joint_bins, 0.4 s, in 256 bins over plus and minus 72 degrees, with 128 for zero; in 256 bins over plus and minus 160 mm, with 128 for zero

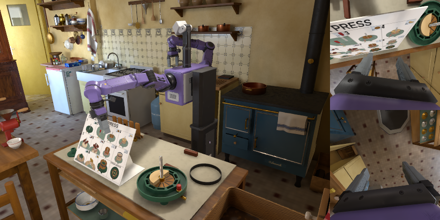R joints 152 54 64 115 -5 -125 100, 370 -207 422, 0 0 -100, 0 100 0, 94. L joints 53 129 95 47 -24 -117 33, -54 804 287, -12 -10 -99, -96 26 9, 66. Torso joints 744. Base. Camera -1051 1381 794, 65 -67 -35, -73 -69 -4

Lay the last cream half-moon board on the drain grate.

128 128 128 128 128 128 128 255 119 132 138 134 135 121 132 213 128 128 128 128
